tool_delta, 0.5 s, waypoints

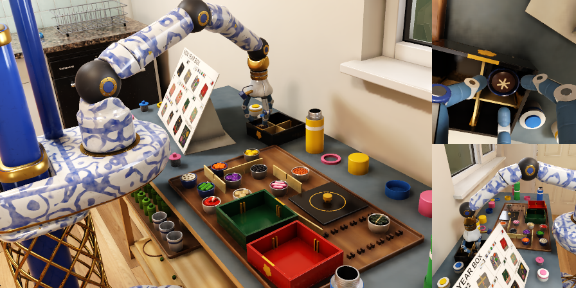R 107 655 1554, 0 100 0, -29 0 96, 51, tips 0 -34 146, 29 17 147, -29 17 146. Base. Camera 725, -4 43 90, 100 8 0

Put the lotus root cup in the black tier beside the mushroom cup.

R500500476501499499501t500500500i500500500m500500500
